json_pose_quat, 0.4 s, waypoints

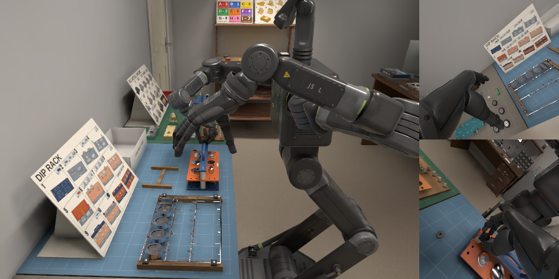R 340 -138 109, 0 0 -100, -96 -26 0, 19, tips 12 29 125, 29 61 126, 6 64 126, -10 42 62, -22 40 55. L 305 473 370, 0 0 -100, -100 0 0, 96, tips 15 12 123, 21 -106 124, 4 -106 125, -13 -107 122, -28 -104 102. Base. Camera 273 1121 687, 3 -91 -42, -100 -4 0
{"right": {"position": [0.340, -0.138, 0.109], "rotation": [0.001, 0.795, -0.607, -0.002], "gripper": 0.019, "thumb": [0.012, 0.029, 0.125], "index": [0.029, 0.061, 0.126], "middle": [0.006, 0.064, 0.126], "ring": [-0.010, 0.042, 0.062], "little": [-0.022, 0.040, 0.055]}, "left": {"position": [0.305, 0.473, 0.370], "rotation": [0.001, -0.708, 0.707, -0.002], "gripper": 0.096, "thumb": [0.015, 0.012, 0.123], "index": [0.021, -0.106, 0.124], "middle": [0.004, -0.106, 0.125], "ring": [-0.013, -0.107, 0.122], "little": [-0.028, -0.104, 0.102]}, "base": [0.000, 0.000, 0.000]}

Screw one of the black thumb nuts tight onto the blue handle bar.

{"right": {"position": [0.340, -0.138, 0.110], "rotation": [0.002, 0.793, -0.609, 0.002], "gripper": 0.000, "thumb": [0.014, 0.043, 0.123], "index": [0.025, 0.051, 0.124], "middle": [0.010, 0.056, 0.124], "little": [-0.021, 0.041, 0.055]}, "left": {"rotation": [-0.001, -0.708, 0.707, -0.001]}}
